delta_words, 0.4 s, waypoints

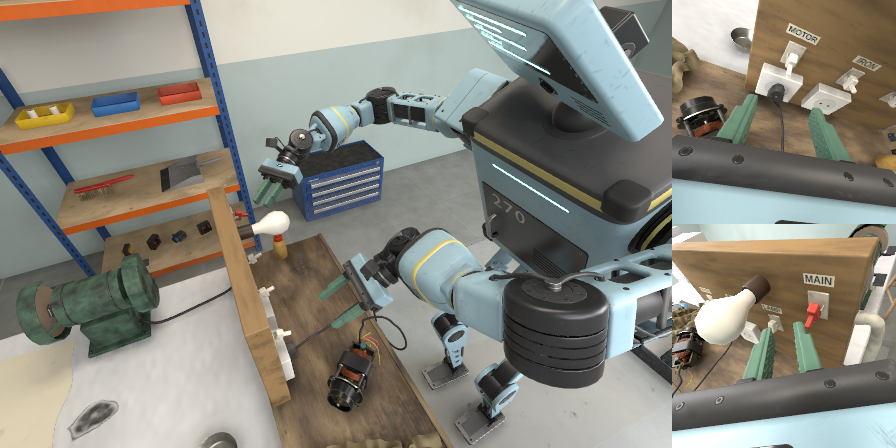R -213 525 704, -45 35 -82, -88 -1 48, 23. L -27 589 404, -79 55 -26, -41 -16 90, 60. Camera 780, -2 66 75, 100 3 0

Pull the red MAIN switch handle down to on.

R right 47 up 19 away 20 tipaway 0 open 47 L right 0
